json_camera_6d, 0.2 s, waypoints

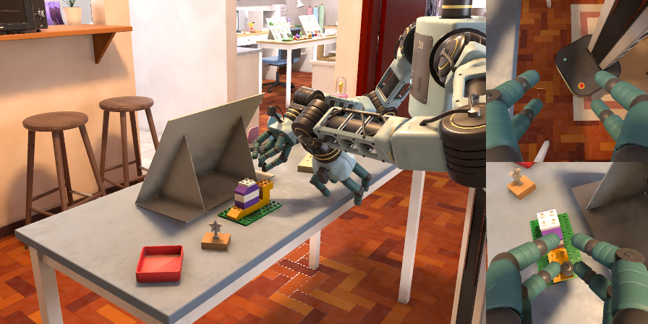R 52 -4 1311, -60 77 -19, -58 -26 77, 11, tips 19 -15 130, 19 12 128, -19 15 130, -19 -15 131. L 221 59 1045, 40 59 70, 77 20 -61, 58, tips 19 37 131, 19 -37 131, -19 -37 131, -19 37 131. Base. Camera 1353, -1 -94 -33
{"right": {"position": [0.052, -0.004, 1.311], "rotation": [-0.544, -0.578, -0.608, -0.583, -0.261, 0.769], "gripper": 0.011, "thumb": [0.019, -0.015, 0.130], "index": [0.019, 0.012, 0.128], "middle": [-0.019, 0.015, 0.130], "ring": [-0.019, -0.015, 0.131]}, "left": {"position": [0.221, 0.059, 1.045], "rotation": [0.500, -0.782, 0.372, 0.770, 0.204, -0.605], "gripper": 0.058, "thumb": [0.019, 0.037, 0.131], "index": [0.019, -0.037, 0.131], "middle": [-0.019, -0.037, 0.131], "ring": [-0.019, 0.037, 0.131]}, "base": [0.000, 0.000, 0.000]}

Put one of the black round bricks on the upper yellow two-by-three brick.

{"right": {"position": [0.051, 0.015, 1.318], "rotation": [-0.543, -0.578, -0.609, -0.583, -0.262, 0.769], "gripper": 0.000, "thumb": [0.019, -0.003, 0.125], "index": [0.019, -0.004, 0.120], "middle": [-0.019, -0.006, 0.120], "ring": [-0.019, 0.006, 0.121]}, "left": {"position": [0.221, 0.059, 1.045], "rotation": [0.500, -0.782, 0.372, 0.770, 0.205, -0.604], "gripper": 0.058, "thumb": [0.019, 0.037, 0.131], "index": [0.019, -0.037, 0.131], "middle": [-0.019, -0.037, 0.131], "ring": [-0.019, 0.037, 0.131]}, "base": [0.000, 0.000, 0.000]}
